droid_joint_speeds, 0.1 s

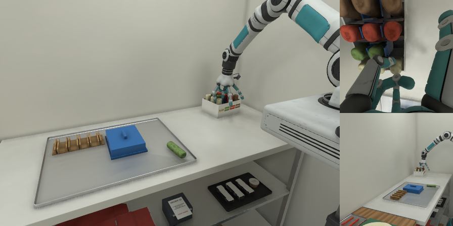R joints 8 50 81 3 41 -140, 714 -82 980, 13 2 -99, -64 76 -7, 105, tips 0 -16 146, 111 -36 130, 69 95 129, -29 39 147, 20 6 93. Torso joints 809. Base. Camera -224 679 1375, 84 -38 -39, -41 -91 0

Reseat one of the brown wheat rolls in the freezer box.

[0.03, -0.09, -0.07, -0.05, 0.19, 0.27, 0.34, 0.000, 0.000, 0.000, 0.000, 0.000, 0.000, 0.000, 0.000, 0.000, 0.000, 0.000, 0.000, 0.000, 0.000, 0.000, 0.000, 0.000, 0.000, 0.00]
